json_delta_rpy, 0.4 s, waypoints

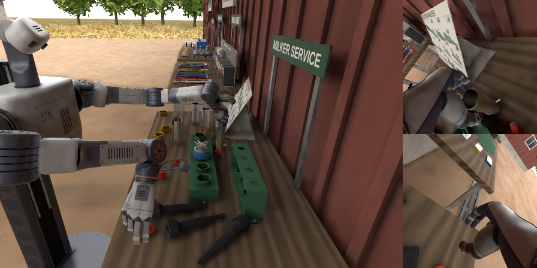R 540 -217 100, -11 -2 -99, 19 -98 0, 36, tips 15 21 125, 24 72 126, 6 72 125, -10 40 66, -22 39 59. L 642 482 135, 0 0 -100, -30 -96 0, 57, tips 15 -11 124, 21 -83 126, 4 -83 125, -12 -84 121, -27 -82 111. Base. Camera 797 -680 641, -20 88 -43, 97 22 1

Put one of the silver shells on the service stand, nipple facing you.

{"right": {"position": {"x": 0.3, "y": -0.3, "z": -0.3}, "thumb": {"thumb_x": 0.1, "thumb_y": -0.6, "thumb_z": -0.9}, "index": {"index_x": 0.0, "index_y": -0.1, "index_z": 0.0}, "middle": {"middle_x": 0.0, "middle_y": -0.1, "middle_z": 0.0}, "ring": {"ring_x": 0.0, "ring_y": 0.0, "ring_z": 0.2}, "little": {"little_x": 0.2, "little_y": 0.0, "little_z": 0.0}}, "left": {"position": {"x": 0.4, "y": 0.1, "z": -11.1}, "rotation": {"roll": 0.0, "pitch": -0.1, "yaw": 0.0}, "thumb": {"thumb_x": 0.1, "thumb_y": -0.1, "thumb_z": 0.0}, "index": {"index_x": 0.0, "index_y": -0.2, "index_z": 0.0}, "middle": {"middle_x": 0.0, "middle_y": -0.1, "middle_z": 0.0}, "ring": {"ring_x": 0.0, "ring_y": 0.6, "ring_z": 0.0}, "little": {"little_x": -1.0, "little_y": -3.1, "little_z": -2.0}}}
